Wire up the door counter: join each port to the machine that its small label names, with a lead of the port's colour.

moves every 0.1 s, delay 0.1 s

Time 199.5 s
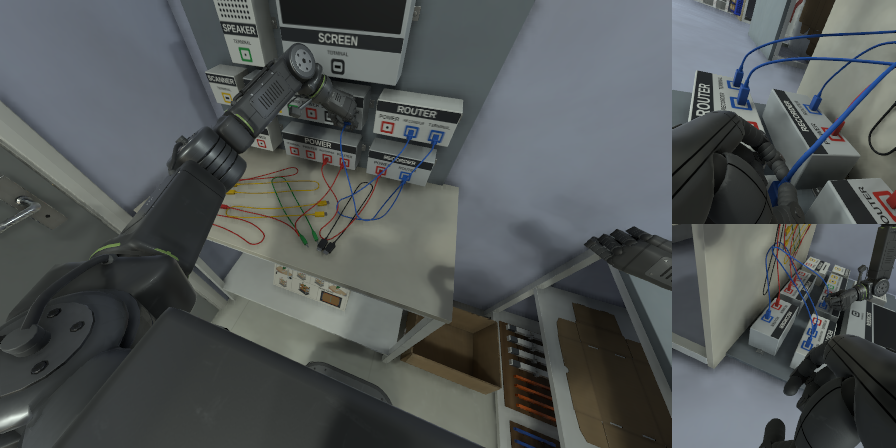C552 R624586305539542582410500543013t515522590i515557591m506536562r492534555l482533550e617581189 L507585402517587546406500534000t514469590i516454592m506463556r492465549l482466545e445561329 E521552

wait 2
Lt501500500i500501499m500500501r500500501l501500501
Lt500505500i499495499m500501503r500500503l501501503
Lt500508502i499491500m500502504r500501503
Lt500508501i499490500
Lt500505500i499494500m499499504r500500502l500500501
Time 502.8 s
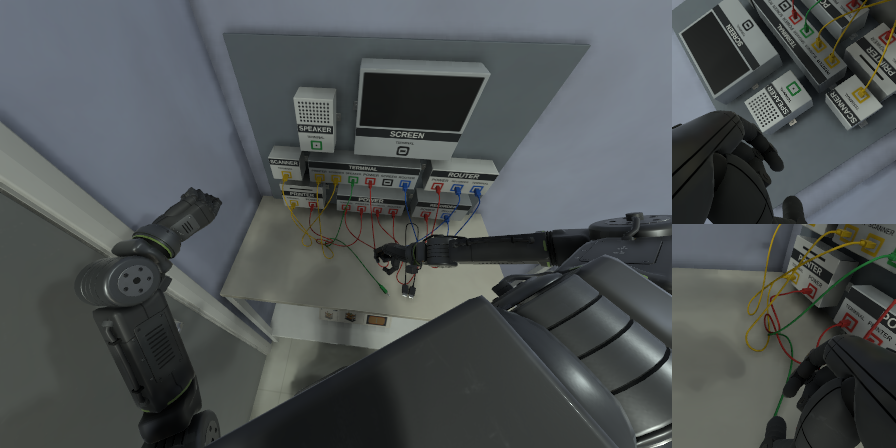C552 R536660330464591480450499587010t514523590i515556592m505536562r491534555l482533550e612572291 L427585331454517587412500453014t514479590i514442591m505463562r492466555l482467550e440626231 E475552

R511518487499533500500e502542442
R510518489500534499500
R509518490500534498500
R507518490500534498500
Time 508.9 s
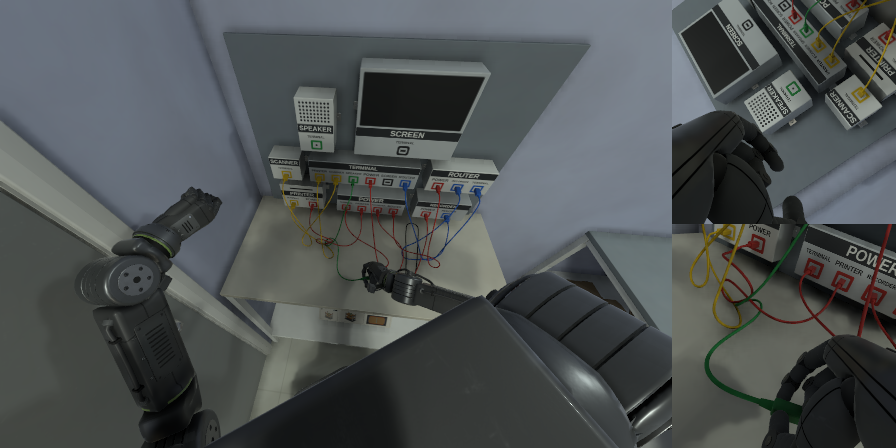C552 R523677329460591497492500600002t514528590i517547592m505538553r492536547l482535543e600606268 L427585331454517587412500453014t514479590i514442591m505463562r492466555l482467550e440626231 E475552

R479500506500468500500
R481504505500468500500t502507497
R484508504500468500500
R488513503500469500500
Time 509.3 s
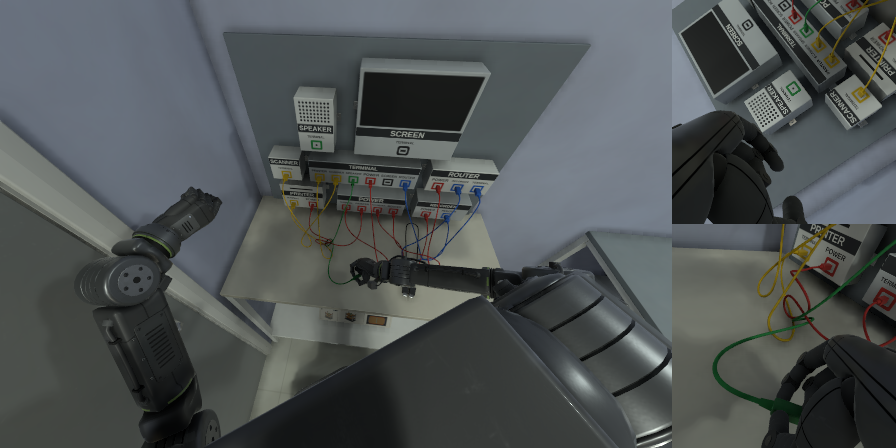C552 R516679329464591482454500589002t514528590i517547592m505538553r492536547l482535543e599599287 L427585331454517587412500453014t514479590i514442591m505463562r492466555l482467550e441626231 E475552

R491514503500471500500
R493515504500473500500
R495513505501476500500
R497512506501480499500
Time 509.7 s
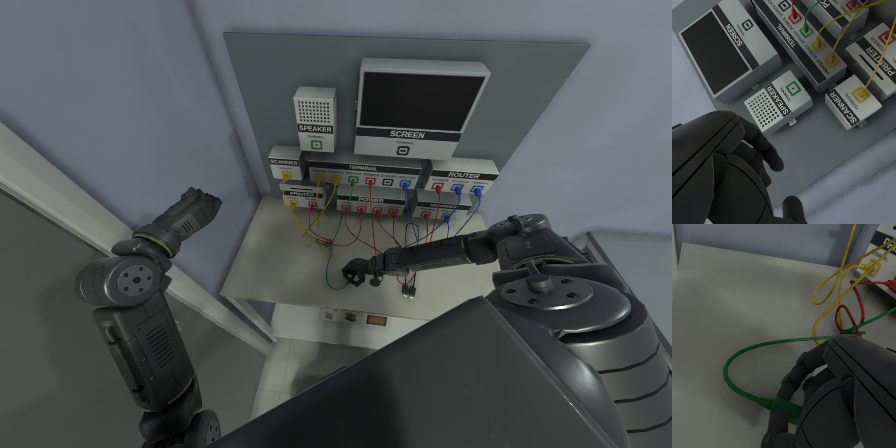C552 R512684329471591470427499568002t515528590i517547592m505538553r492536547l482535543e589590307 L427585331454517587412500453014t514479590i514442591m505463562r492466555l482467550e441626231 E475552

R499512504501486498500
R499512501502492498500
R499508499507497495500t501506498i499493496
R498504497512499492500t501504499i499495498
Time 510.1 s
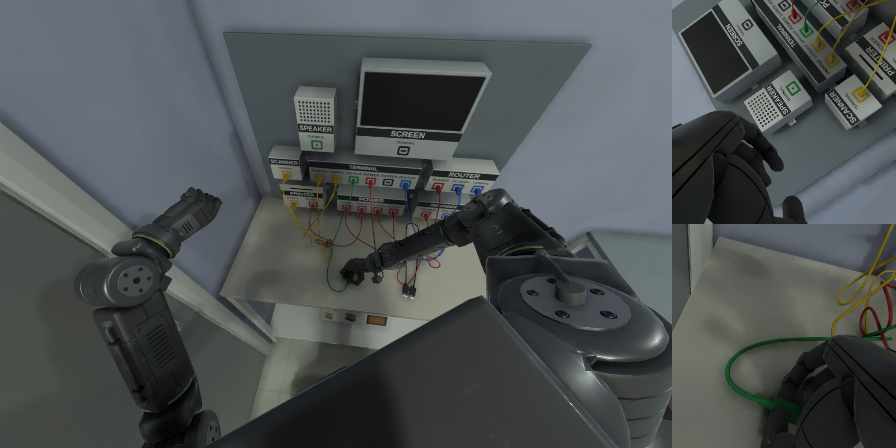C552 R512689331478592468417499556002t515528590i517547592m505538553r492536547l482535543e578586318 L427585330454518587412500453014t514479590i514442591m505463562r492466555l482467550e441626231 E475552

R498500496518500487500t501503499i500496498m500499501r500500501l501499501
R499500497523500484500t501505498m500499502e528534455
R502500499526500482500i501495497
R503500501528501482500t501506498i501494497m500501500
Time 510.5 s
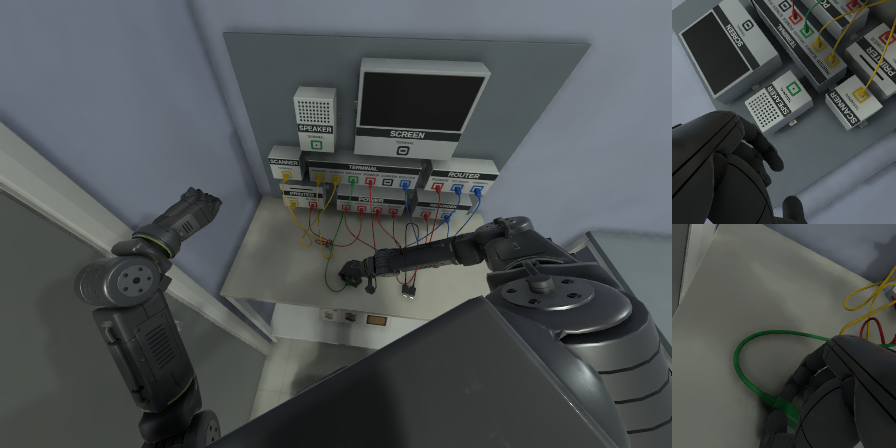C552 R511689330492599488416500554002t515528590i516547592m505537554r492536548l482534543e585593309 L427585330454517587412500453014t514479590i514442591m505463562r492466555l482467550e440626231 E475552

R502499501528501482500t500507498r499500499l500501500
R501500500528501482500t500508497i501493497m500500499
R500500500528501482500m500500499r500501499l500501499
R500501499528501482500
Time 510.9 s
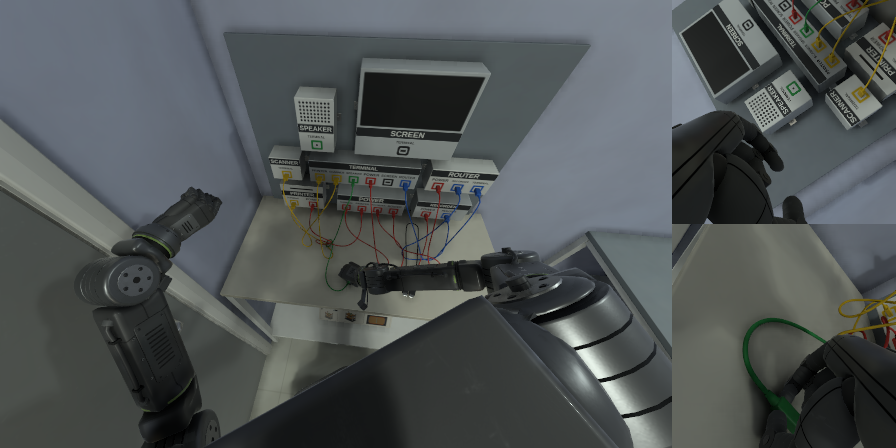C552 R513689332514597520416500555002t516528591i515547591m505538554r491536548l482535543e587603297 L427585331454517587412500453014t514479590i514442591m505463562r492466555l482467550e441626232 E475552

R500501499528501482500
R500501499527501482500t500507497
R500501499525501483500
R500501499521500486500
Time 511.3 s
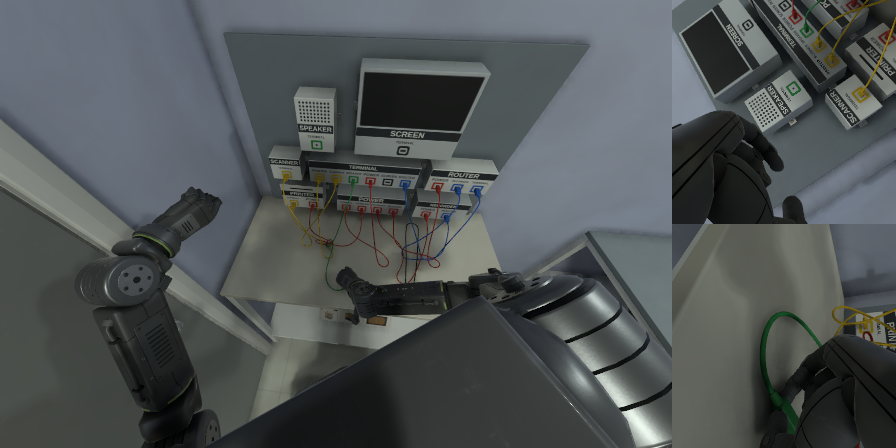C552 R513688333533581549417500555002t515528590i515547592m505538553r492536547l482535543e582611290 L427585331454517587412500453014t514479590i514442591m505463562r492466555l482467550e441626232 E475552

R500501499514500491500
hold
hold
hold
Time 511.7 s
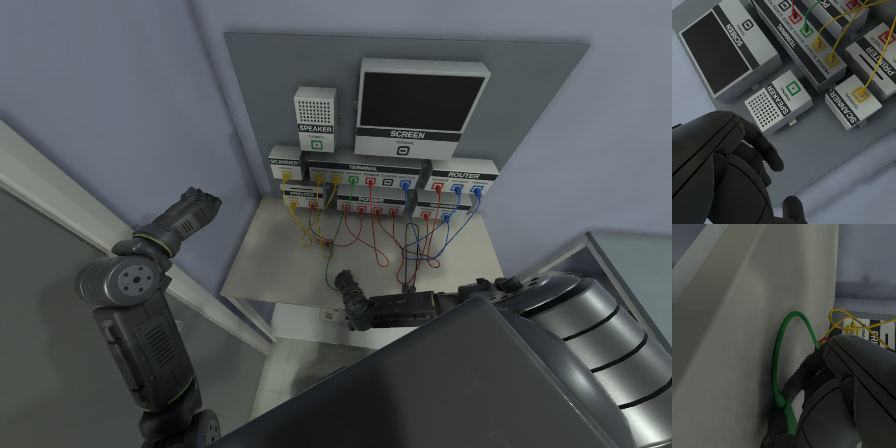C552 R513688333540568561417500555002t515528590i515547592m505538553r492536547l482535543e578616286 L427585331454517587412500453014t514479590i514442591m505463562r492466555l482467550e441626232 E475552

R500487500t502511495i502490495
R499473500500499500500t503519490i504483489m500499501r500499501l500499501e511490508
R494458503499496500500t503524484i505479483e515484514
R489452506498493501500t503522486i505481485r499500500e515481518
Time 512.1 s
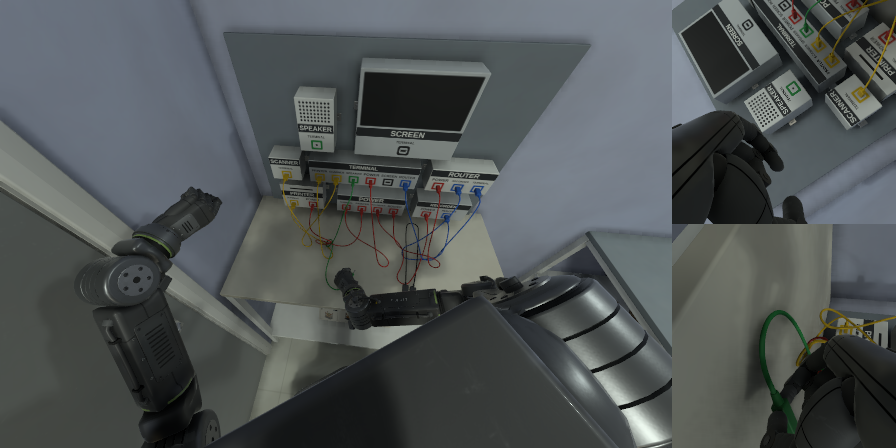C552 R513683333540568561416500555001t515528591i515547592m505537553r492536548l482535543e579615287 L427585331454517587412500453014t514479590i514442591m505463562r492466555l482467550e441626231 E475552

R483446509497490502500t503524483i505479482m500501499l500501500e513479521
R480443511497488502500t504526481i506477480e511478523
R478441512496487502500t504527479i506476478e509477525
R478442513496487502500r500500499e506476526
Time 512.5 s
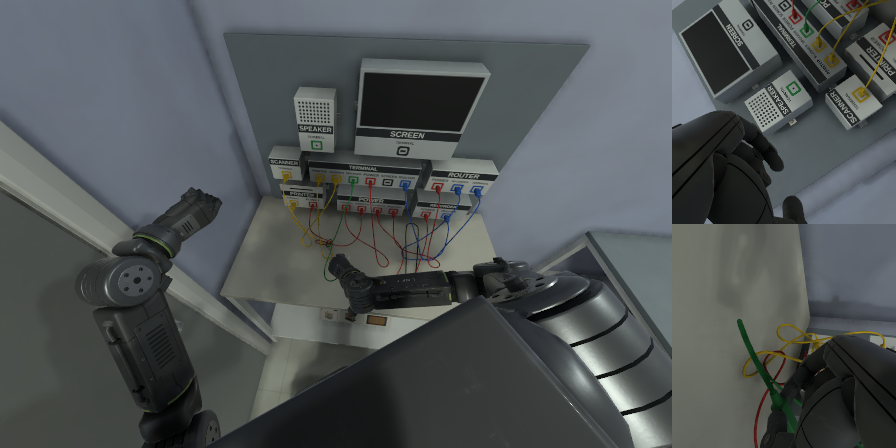C552 R507664336531571563410500544001t515528591i515547592m505538553r491536548l481535543e584608294 L427585331454517587412500453014t514479590i514442591m505463562r492466555l482467550e441626231 E475552

R478442516496488502500
R479444520497489501500
R480446526498490501500t503525481i506477480l500500499
R481449531499492501500t503525480
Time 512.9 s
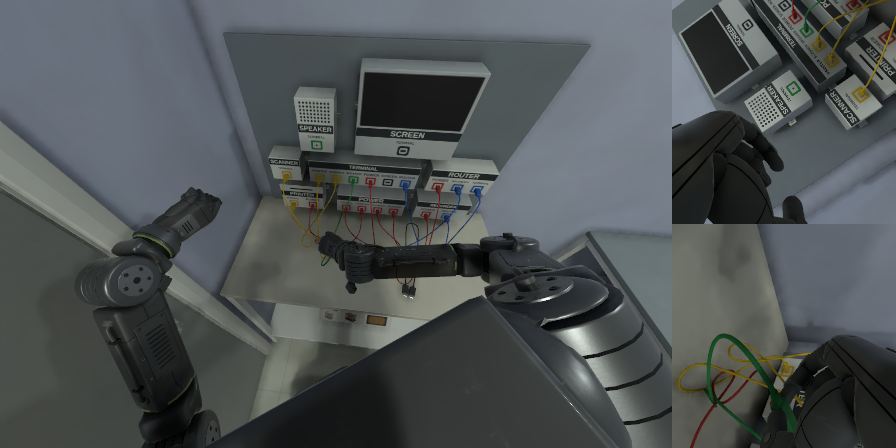C552 R499644343521575563405500531001t516529591i516547592m505538553r491536547l481535543e586599303 L427585331454517587412500453014t514479590i514442591m505463562r492466555l482467550e441626231 E475552

R482451536499493501500t502523483i505478482
R483453539499494500500t503525480i506477479
R484454541499494500500t503526479i506476478
R484454541500495500500
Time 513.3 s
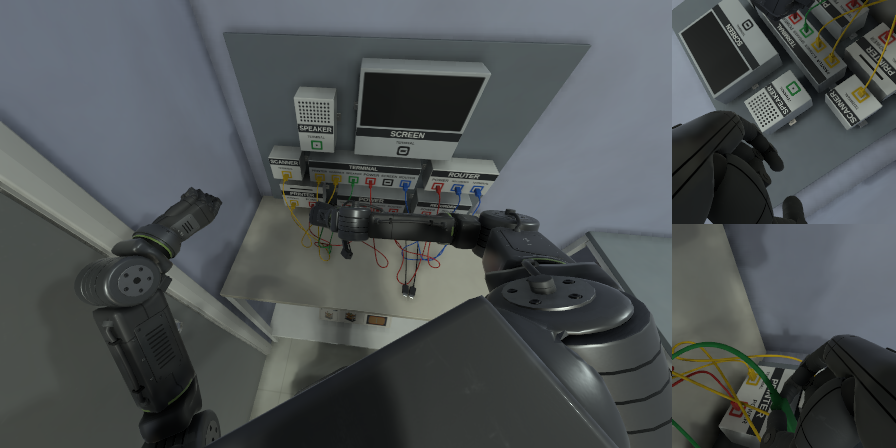C552 R492628356515576564402501522001t516529591i515547592m505538553r491536547l481535542e583591312 L427585330454517587412500453014t514479590i514442591m505463562r492466555l482467550e441626231 E475552

R484454541500495501500
R484455541500494501500
R485457544499494501500e480476521
R487462547498495501500e478474521
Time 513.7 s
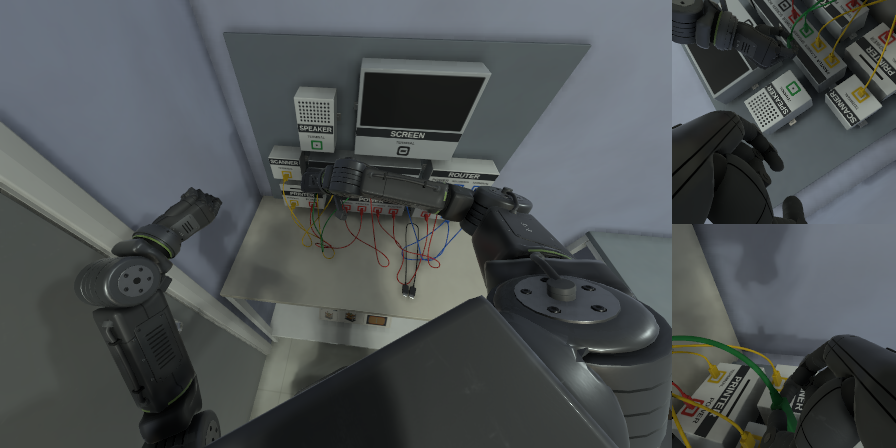C552 R487612371510576564401500516001t516529591i516547593m505538553r491536547l481535542e577584320 L427585330454517587412500453014t514479590i514442591m505463562r492466555l482467550e441626231 E475552

R492474552495496501500e476479518
R496486554494496501500e474484515
R500496549493497501500
R501501539494498501500
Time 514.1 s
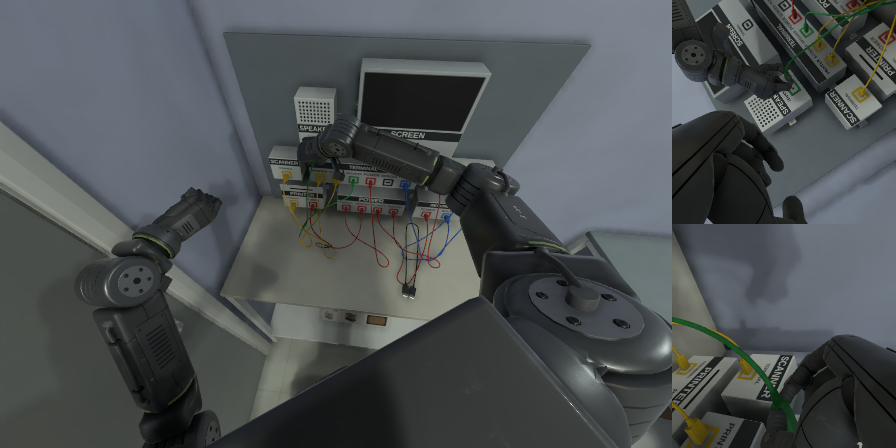C552 R484604389506580559401501510001t516529591i516547593m505538553r491536547l481535542e569576326 L427585330454517587412500453014t514479590i514442591m505463562r492466555l482467550e441626231 E475552

R501502523
R501501509
hold
Rt502523483i505478482r500501500
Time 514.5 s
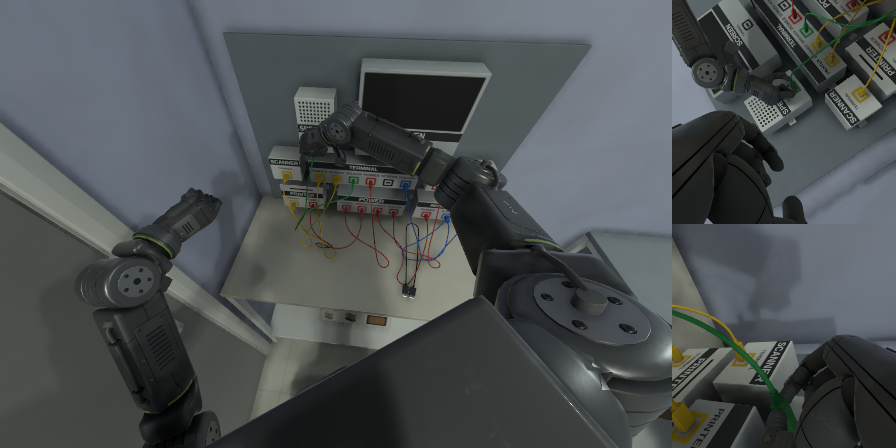C553 R484605398505583556400500509001t516529591i516547593m505538553r491536547l481535542e564574328 L427585330454517587412500453014t514479590i514442591m505463562r492466555l482467550e441626230 E475552

Rt501519487i504482486m500500498r500501499l500500499
Rt501514491i503486490
Rt501513492i503486491m500500499
R499500499m500500501l501500501
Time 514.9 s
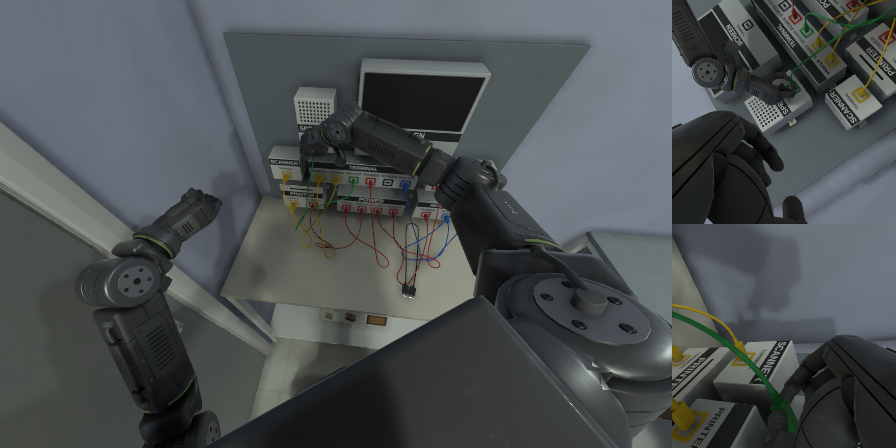C552 R484605398505583556400500509001t515528591i515547593m505538551r491537546l481535542e564574328 L427585330454517587412500453014t514479590i514442591m505463562r492466555l482467550e441626230 E475552

R500501499
hold
hold
hold
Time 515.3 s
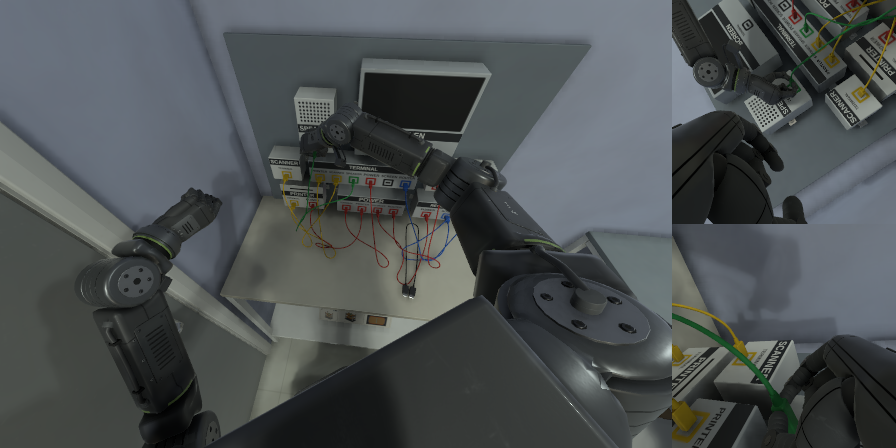C552 R484605398505583556400500509002t515528591i515547593m505538552r491537546l482535542e564574328 L427585330454517587412500453014t514479590i514442591m505463562r492466555l482467550e441626230 E475552

R501498500497500500500
R502497502495500501500
R502496502494500501500
R502496502495500501500
R502497502
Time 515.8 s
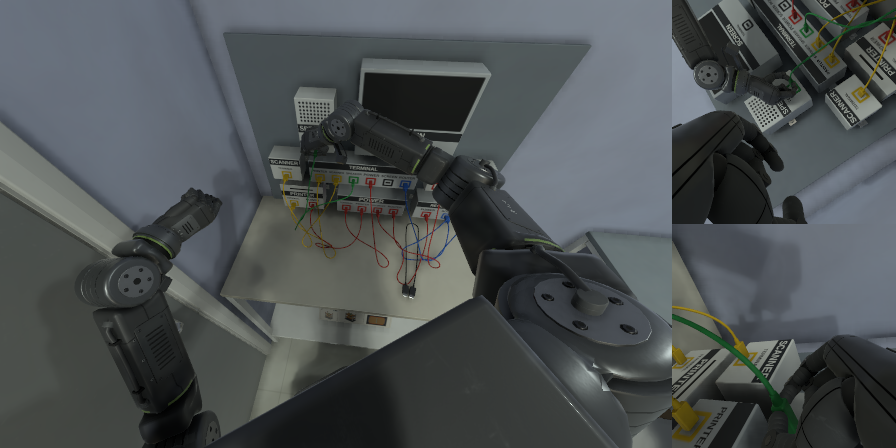C552 R484605399504585552400500509002t514528591i515547593m505538552r491537546l482535542e563574328 L427585330454517587412500453014t514479590i514442591m505463562r492466555l482467550e441626230 E475552

R501498503
R500499502
R499499501
R498499501t501515491i503486490r500500501
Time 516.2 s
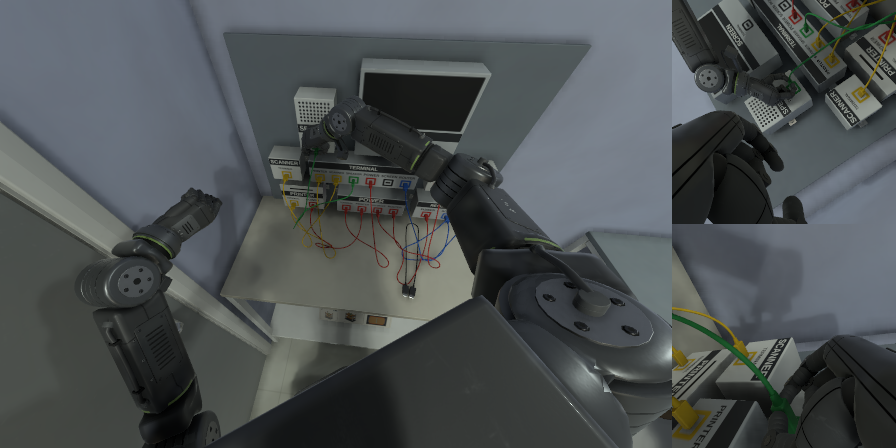C552 R485604400504587550400500509002t515528591i515547592m505538552r491537546l482535542e561573329 L427585330454517587412500453014t514479590i514442591m505463562r492466555l482467550e441626230 E475552

R497499501t502518489i504484488
R496500501t502520487i504481486
R496500501t502523485i505480484
R496500501t502525482i505478481
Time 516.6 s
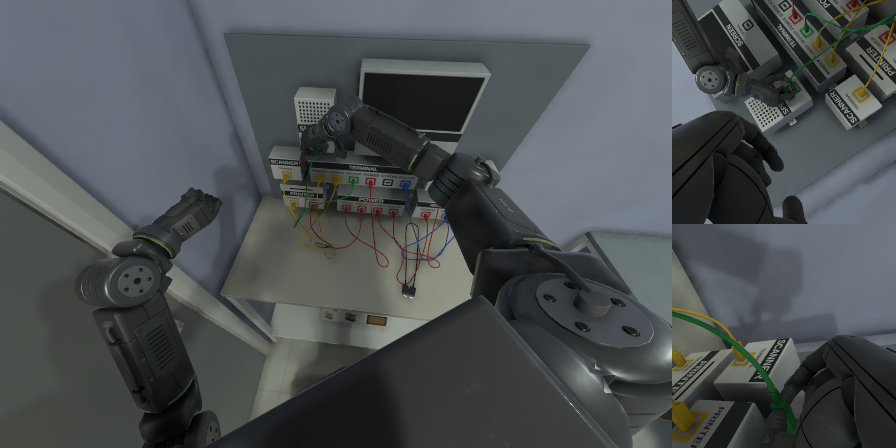C552 R484604400504587550400500509002t516528591i515547592m505538552r491537547l482535543e560573330 L427585330454517587412500453014t514479590i514442591m505463562r492466555l482467550e441626231 E475552

R496499501t502524483
Rt501520487i504481486m500500499r500500499l500500499
R499498499501501500500t500518489i503484488
R501499500503503499500t500520487i504481486
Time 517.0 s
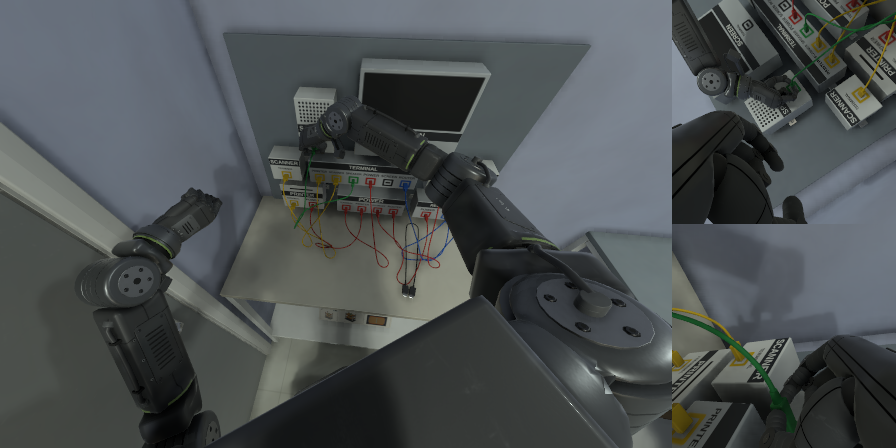C552 R483604401504587550400500509002t516528591i516547592m505538552r491537547l482535542e559573330 L427585330454517587412500453014t514479590i514442591m505463562r492466555l482467550e441626231 E475552

R502499502505506499500t501523484i505480483m500500501l500500501
R502499502508506499500t502525482i505478481
R502499502509504499500t503526479i506476478
R502500501507502499500
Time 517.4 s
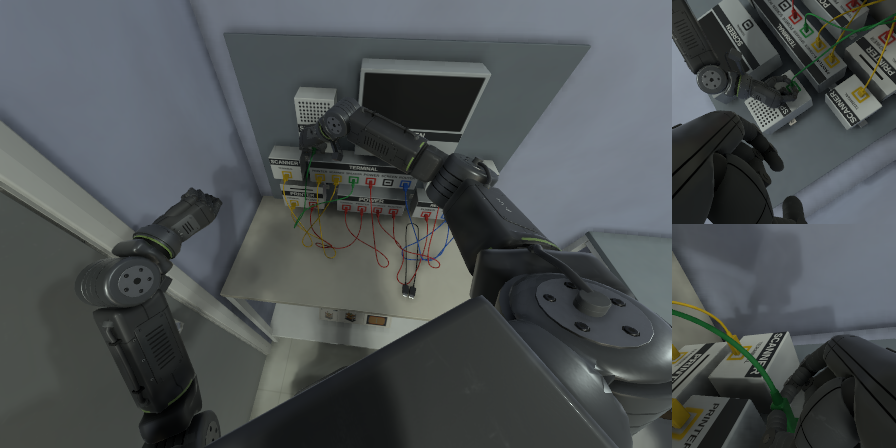C552 R484604402508584554401500514002t516528591i516547592m505538552r491537546l481535542e560573329 L427585330454517587412500453014t514479590i514442591m505463562r492466555l482467550e441626231 E475552

hold
Rt502526480
R502499501501500500500
hold
